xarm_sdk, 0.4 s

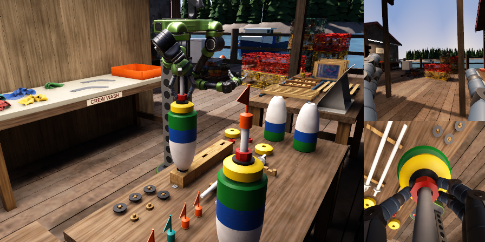R 533 -757 428, 0 0 -100, -79 -61 0, 34, tips 0 -26 146, 12 25 147, -12 24 147. L 178 440 312, -39 84 38, 88 46 -12, 126, tips 0 75 145, 12 -74 147, -12 -74 147. Base. Camera 1255 -1664 726, -59 73 -34, 78 62 -1
right.set_servo_cartesian([533.3, -756.7, 428.2, 179.9, -0.1, -52.2])
right.set_gripper_position(229)
right.move_thumb(0.0, -26.2, 146.3)
right.move_index(11.5, 25.4, 147.4)
right.move_middle(-11.5, 24.3, 147.2)
left.set_servo_cartesian([178.2, 439.8, 311.6, -17.6, -66.4, -45.9])
left.set_gripper_position(850)
left.move_thumb(0.0, 75.1, 145.4)
left.move_index(11.5, -74.1, 146.5)
left.move_middle(-11.5, -74.1, 146.5)
base.move(0.0, 0.0, 0.0)

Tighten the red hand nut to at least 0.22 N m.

right.set_servo_cartesian([533.7, -758.2, 426.8, 179.8, 0.2, -100.9])
right.set_gripper_position(110)
right.move_thumb(0.0, -13.2, 141.0)
right.move_index(11.5, 13.4, 143.2)
right.move_middle(-11.5, 14.3, 143.8)
left.set_servo_cartesian([178.2, 439.5, 311.9, -17.6, -66.4, -45.9])
